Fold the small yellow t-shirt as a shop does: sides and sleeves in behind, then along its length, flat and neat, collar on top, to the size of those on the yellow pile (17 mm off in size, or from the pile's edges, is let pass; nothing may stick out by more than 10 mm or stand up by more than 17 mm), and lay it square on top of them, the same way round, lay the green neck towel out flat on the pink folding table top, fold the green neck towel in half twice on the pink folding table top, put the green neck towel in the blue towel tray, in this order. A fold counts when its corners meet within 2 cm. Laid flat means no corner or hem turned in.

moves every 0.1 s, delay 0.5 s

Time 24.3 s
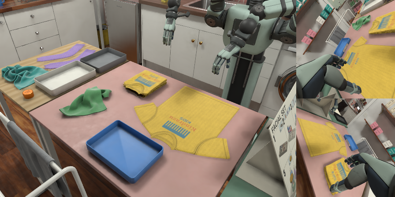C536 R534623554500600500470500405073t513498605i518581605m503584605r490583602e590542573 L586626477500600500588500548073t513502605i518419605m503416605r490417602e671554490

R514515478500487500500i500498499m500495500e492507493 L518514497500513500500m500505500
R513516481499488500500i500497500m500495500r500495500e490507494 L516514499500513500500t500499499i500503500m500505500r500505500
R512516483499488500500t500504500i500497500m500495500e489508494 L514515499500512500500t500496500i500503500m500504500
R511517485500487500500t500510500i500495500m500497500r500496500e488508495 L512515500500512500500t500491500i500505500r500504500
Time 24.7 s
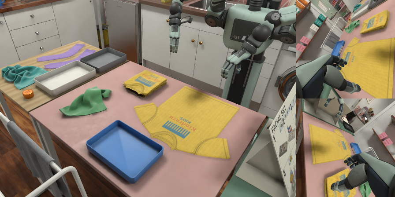C536 R540629541500600500489500401064t513502605i518577606m503580605r490578602e590544569 L596630474500600500595500530063t513497605i518423606m503420605r490422602e684558483

R511517488500487500500t500502500i500499500m500499500r500499500 L510515502500512499500t500498500i500500499r500501500
R511517490499488500500t500503500i500497500m500497500r500497500 L508516503500512499500t500497500i500502500m500504500r500504500
R510519492499489500500t500505500i500497500m500498500 L506518504500512500500t500496500i500502500m500502500r500503500
R510521493500489500500t500515499i500492500m500495500r500496500 L505519504500511500500t500486499i500508500m500504500r500504500
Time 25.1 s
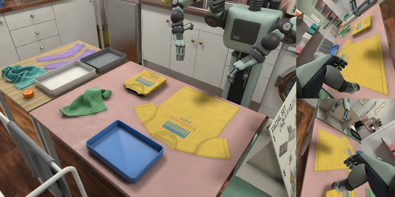C536 R546637530500600500511500401058t513503604i517574605m503575605r490574602e586547566 L604638472500600500600500508058t513497604i518426606m503426605r490426602e694565478

R509523495500489500500t500502500i500499500m500498500r500498500 L505523503501511500500t500498500i500503500m500502500r500502500
R508526495500489500500t499500500i500498500m500495500r500496500 L504525503501511500500t500499500i500503500m500505500r500503500
R506527496500490500500t500496500 L504527504500510500500t500496500i500504500m500503500
R505527497500491500500t500499500i500498500m500499500r500499500 L503527503500509500500t499500500i500501500m500501500r500501500
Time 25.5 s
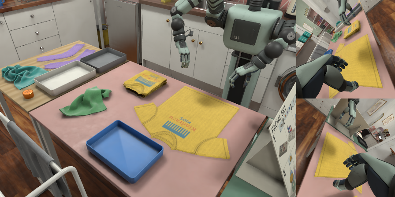C536 R551645524500600500529500404049t513509604i517570605m504572605r490571602e582552562 L608645473500600500599500489050t513492604i517429605m504429605r490430602e696569476

R505526498499492500500i500499500m499500500r500498500 L503527503500508500500i500501500m500502500r500502500
R504525498499492500500t500506500i500496500m500498500r500498500 L502525503500508500500t500496500i500503500m500503500r500503500e490515493
R504523499500493500500t500501500i500499500m500498500r500499500 L502522503500507500500t500501500i500501500m500501500r500501500e492516493
R503520500500494501500t500504500i500497500r500499500 L502520503500506500500t500499500i500501500m500501500r500501500e492513495
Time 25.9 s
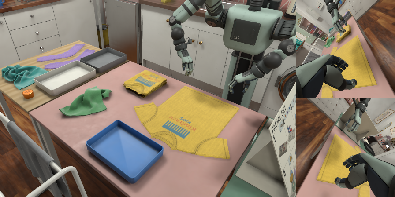C536 R554655522500600500543500410041t513514604i517567605m504568605r490568602e578557558 L609655474500600501597500475041t513487604i517433605m504432605r490432602e695573474

R502511500500496501500t500499500i500499500m500498500r500499500 L501512502t500502500m500501500r500501500
R501503501
hold
L501499502500501500500
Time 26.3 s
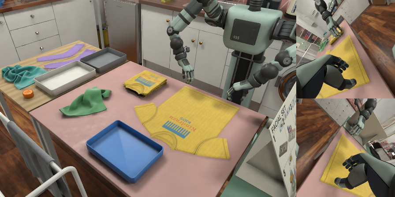C536 R556668520500600500555500417036t513516604i517564605m503566605r490565602e572568553 L610668475501600501592500461034t513483604i517437605m504435605r490435602e690581470

L501499501
hold
hold
L500499501
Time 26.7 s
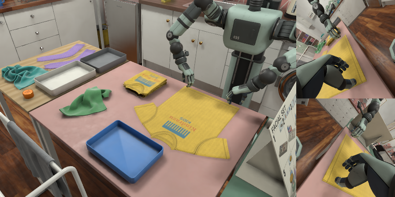C536 R556671520500600500558500419035t513516604i517563605m503564605r490564602e571570552 L611671475500600500591500459036t512485604i517437605m504436605r490436602e689582469

hold
R500498502 L500498502
hold
hold
hold
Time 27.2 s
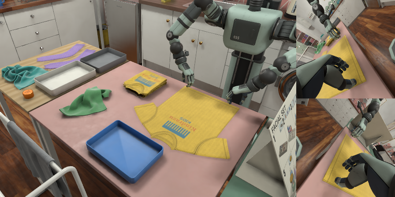C536 R556671520500600500558500419036t513515604i517563605m503564605r490564602e571570552 L611671475500600501591500458036t512485604i517437605m504436605r490436602e689582470

R501503502 L500503501
R502507503 L500507502
R502510503 L500509502
R502511503 L500510502499499501500
R502511503 L501511502
R502511504 L501510503
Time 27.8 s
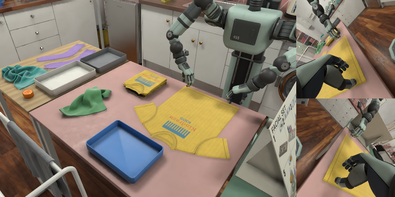C536 R556671520500600500558500419036t513515604i517563605m503564605r490564602e571570552 L611671475500600501591500458036t512485604i517437605m504436605r490436602e689582469

R502510503 L501509502
R502508503500500499500 L500508502
R501504502
L500500501
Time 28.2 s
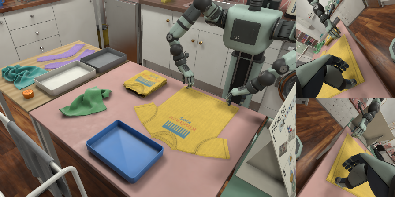C536 R557675521500600500558500419036t513515604i517563605m503564605r490564602e570573551 L610675476500600500591500459036t512485604i517437605m504436605r490436602e688584469

hold
hold
R501501501 L501500501
R500502501 L500501501
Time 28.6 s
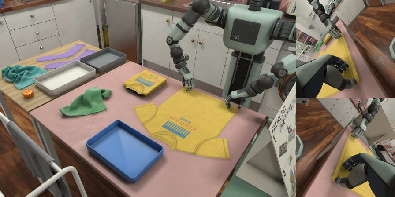C536 R558680522501600500558500419036t513515604i517563605m503564605r490564602e568576551 L611680476500600500591500459036t512485604i517437605m504436605r490436602e687587468

R500502501 L500502501
L500502501
R500501501i500501500
hold
hold
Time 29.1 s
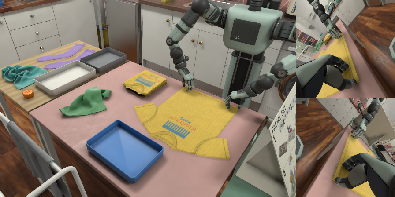C536 R558680522501600500558500419036t513515604i517563605m503564605r490564602e568577551 L611680476500600500591500459036t512485604i517437605m504436605r490436602e687587468

R500502501 L500501501
L500502501
hold
Ri501501500m500501500
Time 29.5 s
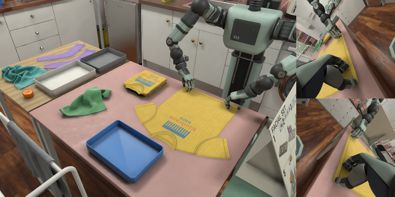C536 R558680522501600500558499419035t513515604i517563605m503563605r490564602e567577551 L611681476500600500591500459036t512485604i517437605m504436605r490436602e686587468

Lm499500500
Ri501502500m500501501
Rt500501500i500499500m500499501r500498500 Lt500498500i500501500m500501500r500502500
R501502501t500505499i500498500m500499500r500495500 Lt500495499i500502500r500505500
R501502500t501516497i499492499m500496499r500494500 L500501501t501485497i500508499m500504499r500506500
R501502500t502527492i499485497m500493498 L499501501t502474492i500515496m500507498
R501502500t504532487i499480494m500490497r500496500 L499501502t504468487i500520494m500511497r500504500
Ri500483495m500491498r500496500 L499501502t503476489i500516495m500510498r500504500
R501500500t501511495m500493499r500495500 L499500502t501488496r500505500
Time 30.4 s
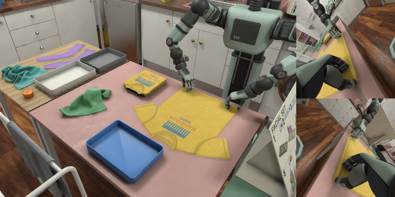C536 R558680522501600500558499419035t513515604i518563605m503563605r490563602e567577551 L610681476499600500591501459035t513484604i517437605m503437605r490437602e686588468

R501500500t501508498i500490498m500496500r500495500 L499499502t501493498i499509498m500504500r500505500
Rt500506498i499491498r500495500 Lt500496499i499508498r500505500
R501501500t500505499i499492498m500497500r500496500 L499500501t500499501i499507499m500503501r500505500
R501501499t500503499i500493498r500496500 L498500501t500501501i500506499
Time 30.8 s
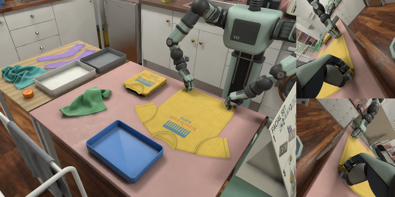C536 R558681521501600500558499419004t514538599i517552603m504556603r490558602e568577550 L610681477499600500591500459003t514462598i517450602m503443603r490442602e686588468

R501501499t500503500i500494499 L498500501t500501501i500505499r500503500
R501501499t501506498i500493498m500497500 L499501501t500499500i500505498m500503499r500503500
Rt502514494i500489496m500495499r500499500 L499501502t500497499i500506498
R501501499t503518491i500488495m500494498r500499500 L499500502t501494498i499507498m500503499
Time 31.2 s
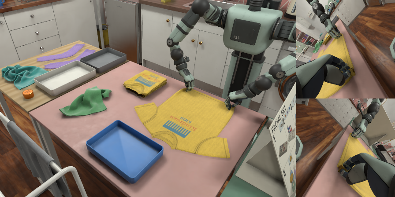C536 R559681521501600500558500419002t514538600i517551604m503552603r490552602e568577550 L609681477500600500591500459000t514460599i518449604m503448603r490448602e685588468

R501501499t503523487i499484493m500493497r500498500 L498500502t502484492i499512495m501506498
R501501499t503524487m501492497 Lt503479488i499516493m501507497
R501501499i499483493 L499501501t503478487i499517492m501508496r500501500
R501501499t505524486i501482493 L499501502t503477487
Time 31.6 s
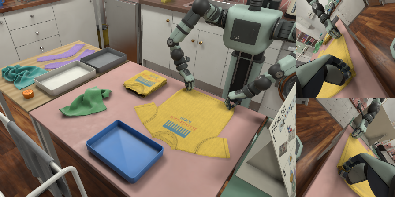C536 R559681520501600500558500419001t513535601i517549604m503550604r490548602e569577550 L609681477500600500591500459000t514463601i518452604m503450604r490452603e684588468

R502501499t505525486m500491496r500499500 L498501502m500508497r500502500
Rr500498500 Li494513494
Rt503526485i498481491m500490496 Lt504481488m500508497r500502500
L500500502t504481489i493512495m501509497r500502500
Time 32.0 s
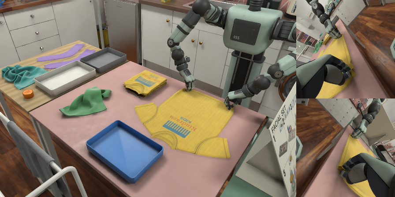C536 R559681520501600500558500419000t512536601i515549604m503550604r490547602e569577550 L608681478500600500591500459000t514462601i517452604m504451604r490453602e684588468

hold
Rr500499499 Lt504480488i493512494m501509496
Li493513494m500510496r500502499
R500499500 L500497500t504479487i493514493
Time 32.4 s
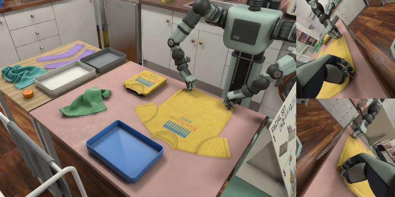C536 R560680519501600500558500419000t514536602i519549605m503550604r490546603e569577549 L607681478500600500591500459000t513457599i524457603m503452604r490455603e683588468

R499493498r500499500 L499492499i496516492
R498487497i501480491 L499487498i497517491m501511495r500502500
R498483497 L499482498t506479487m501512494
R498481497m501490496 L498480498i498518491r500502500
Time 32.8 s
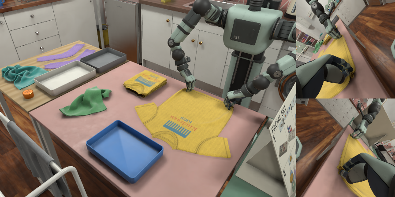C536 R560680519501600500558500419000t512536602i515549605m503549605r490545602e569577549 L607681478500600500591500459000t513457600i523457604m504452604r490456603e683588468

R497480495t504527485 L497479496
R496479494t503527484 L497478495
R496478494m500489495r500498500 L497477495m502515493
R496477494e506491502 L497477494e502492503
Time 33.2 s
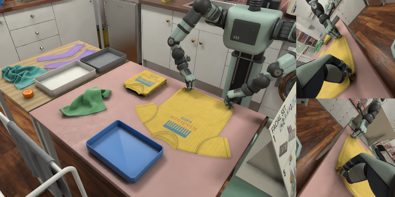C536 R559677518501600500558500419000t513536602i517549605m503549605r490545602e571574550 L607677477500600500591500459000t509456599i518457604m503450606r490458602e684585469

R496477493 L497476494e502493503
R496476492 L497476493t508480487
R496476492 L496476492
R496476492 L495475492
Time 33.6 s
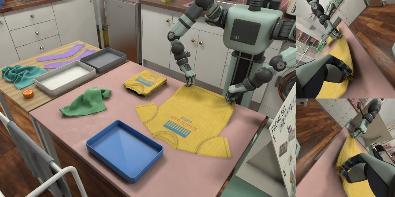C536 R558669516501600500558500419000t514536602i519549605m504549605r490545602e572570552 L606669475500600500591500459000t509455599i518458604m502450606r490459602e685581470

R495477492 L496476492
R495477492 L496477492
R495477492 L496478492
R495478491 L495478492
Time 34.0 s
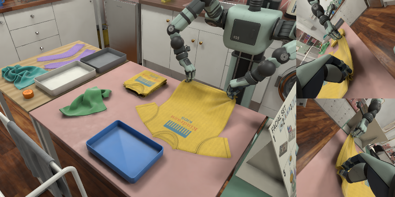C536 R556658512500600500558500419000t514536602i519549605m504549605r490544603e575564554 L604658471499600500591500459000t509455599i518458604m502450607r490459602e687575472

R496479491 L495479492
R496481492 L496481492
R496482493 L497483492
R497484494 L497485493
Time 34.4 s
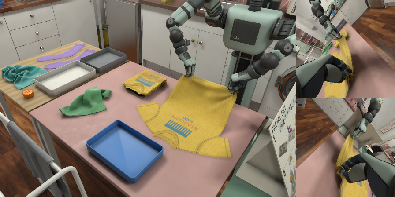C536 R554649508500600500558500419000t514536602i519549605m504549605r490544603e575561556 L602649468500600500591500459000t509455599i518458604m502450607r490459602e687572474

R497486494 L497486494
R498490496 L498489496
hold
hold
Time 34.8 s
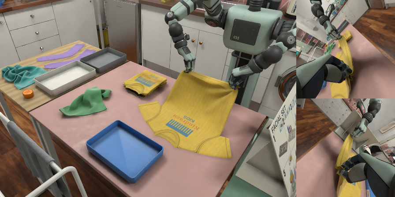C536 R551639503500600500558500419000t514536602i519549605m504549605r490544603e574559559 L600639463500600500591500459000t509455599i518458604m502450607r490459602e685568476

R501499501
hold
hold
hold
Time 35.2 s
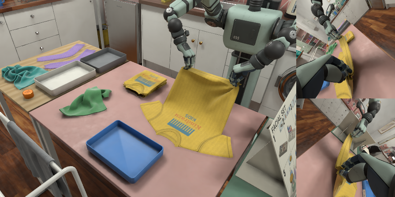C536 R550634501500600500558500419000t514536602i519549605m504549605r490544603e573558560 L599634461499600500591500459000t509455599i518458604m502450607r490459602e683567477

hold
L501500501
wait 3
R500494501 L500493502
R500487501 L500487502
R501483502 L501483502
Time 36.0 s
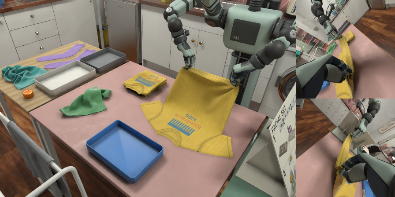C536 R550634501500600500558500419000t514536602i519549605m504549605r490544603e573558560 L599634461500600500591500459000t509455599i518458604m502450607r490459602e684567477

R501482502 L501482501
R501481501 L501481501
R501480501 L500480501
R500479501e495493511 L500479501
R500478501e494494512 L501478501
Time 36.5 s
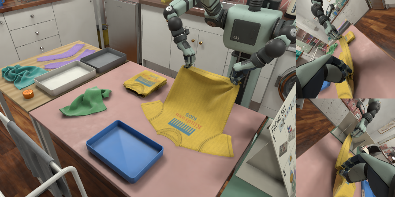C536 R550630501500600500558500419000t514536602i519549605m504549605r490544603e573557562 L599631461499600500591500459000t509455599i518458604m502450607r490459602e684565478

R501476502 L501476501
R501477502 L501476501
R501475501 L500475501
R501475501 L500476501
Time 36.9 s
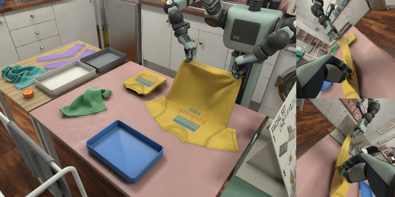C536 R551623501500600500558500419000t514536602i519549605m504549605r490544603e573555564 L599623461499600500591500459000t509455599i518459604m502450607r490459602e684563480

R500476501 L501475501
R500475501e490500511 L501475502
R501474502e490500513 L501474502
R503473504e491501509 L502473503
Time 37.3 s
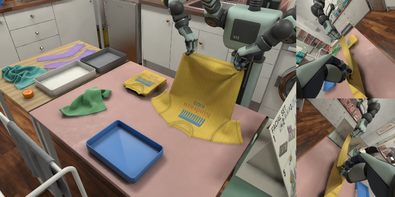C536 R551612501500600500558500419000t514536602i519549605m504549605r490544603e571551570 L599612461499600500591500459000t509455599i518459604m502450607r490459602e684558483

R504473505e493502506 L504473505
R505472506 L505472506
R507473508 L506473507
R507474509 L507474509
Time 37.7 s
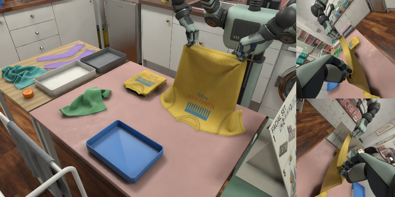C536 R550601501500600500558500419000t514536602i519549605m504549605r490544603e568550575 L599601461499600500591500458000t509455599i518459604m502450607r490459602e682554486

R508476510 L508476510
R509478510 L508477510
R509480511 L508479510
R509482511 L509482511
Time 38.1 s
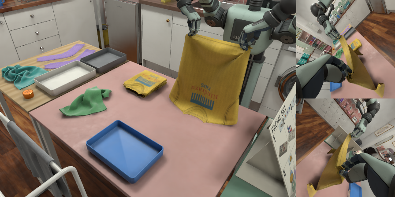C536 R552589502500600500558500419000t514536602i519549605m504549605r490544603e566550579 L601589462499600500591501459000t509455599i518459604m502450607r490459602e682550491

R510484511 L510484511
R511486512 L510486512
R511488513 L511488513
R512490514 L512489514
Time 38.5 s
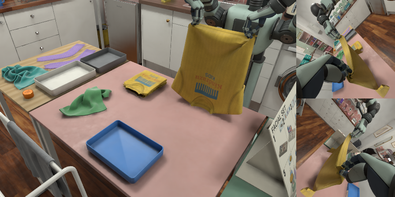C536 R555580506500600500558500418000t514536602i519549605m504549605r490544603e566548582 L603580466499600500591500459000t509455599i518459604m502450607r490459602e684548494

R512491514 L512491514
R512492514 L511492514
R511494513 L510493513
R509495511 L509495511e505499502
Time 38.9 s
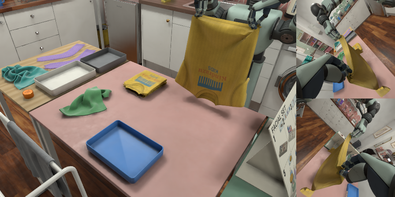C536 R559572511500600500558500418000t514536602i519549605m504549605r490544603e568545588 L608572471499600500591500458000t509455599i518459604m502450607r490459602e688544498

R505497507 L506497507e501500500
R502499503
hold
hold
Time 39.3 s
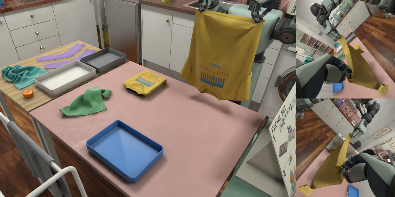C536 R564568517500600500558500418000t514536602i519549605m504549605r490544603e573541593 L612568477499600500591501458000t509455599i518459604m502450607r490459602e694543501

hold
hold
hold
hold
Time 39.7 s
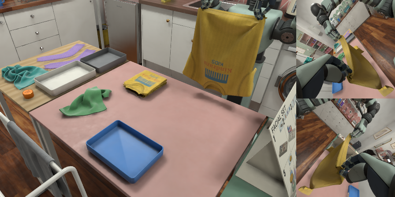C536 R566567519500600500558500418000t514536602i519549605m504549605r490544603e574540595 L614567479499600500591501458000t509455599i518459604m502450607r490459602e694543501

hold
hold
hold
hold
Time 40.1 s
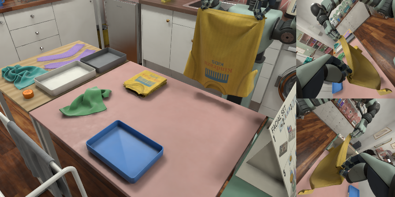C536 R566567519500600500558500418000t514536602i519549605m504549605r490544603e574540595 L614567479499600500591501458000t509455599i518459604m502450607r490459602e694543501

hold
hold
hold
hold
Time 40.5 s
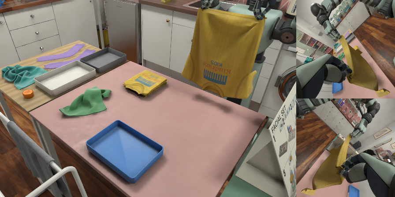C536 R566568519500600500558500418000t514536602i519549605m504549605r490544603e574540595 L614568479499600500591501458000t509455599i518459604m502450607r490459602e694543501

hold
hold
hold
hold
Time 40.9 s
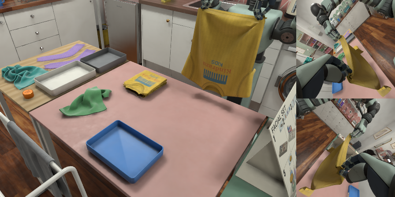C536 R566567519500600500558500418000t514536602i519549605m504549605r490544603e574540595 L614568479499600500591501458000t509455599i518459604m502450607r490459602e694543501

hold
hold
hold
hold
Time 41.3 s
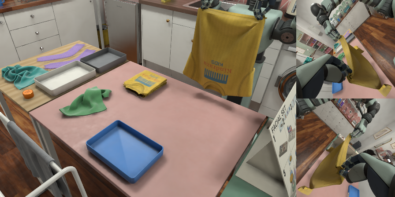C536 R566567519500600500558500418000t514536602i519549605m504549605r490544603e574540595 L614568479499600500591501458000t509455599i518459604m502450607r490459602e694543501

hold
hold
hold
R504504505 L504504504
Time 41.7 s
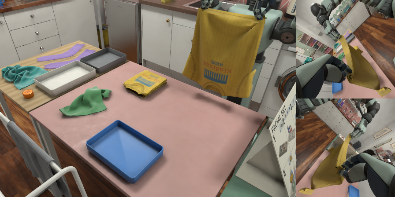C536 R566567519500600500558500418000t514536602i519549605m504549605r490544603e574540595 L614568479499600500591501458000t509455599i518459604m502450607r490459602e694543501

R506508508 L506508508
R508509509 L508509509499500500500
R508510508 L508510508
R506511506e511495505 L505511506
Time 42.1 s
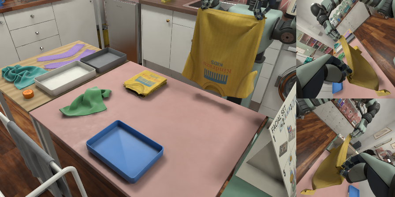C536 R566567519500600500558500418000t514536602i519549605m504549605r490544603e574540595 L614568479499600500591501458000t509455599i518459604m502450607r490459602e694543501

R503512505e509497504 L503511505
R501511504e508498500 L502511504
R501511502 L501511502
R499510499 L499511498
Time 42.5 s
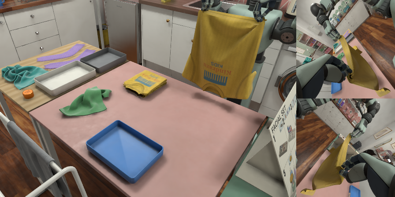C536 R568571522500600500558500418000t514536602i519549605m504549605r490544603e580537597 L616571482499600499591500458000t509455599i518459604m502450607r490459602e700544500

R496510495 L496511495
R492511491 L492510491
R490511489 L490510488
R489511488 L489511488
